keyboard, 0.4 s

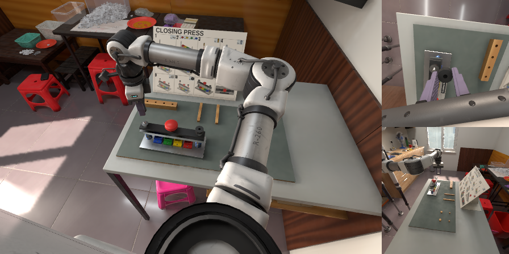R -172 454 447, 0 100 0, -17 0 99, 28. Base. Camera 1416, 0 78 63, 100 0 0

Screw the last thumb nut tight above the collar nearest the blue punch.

> d5 r15 s23 q15 x12
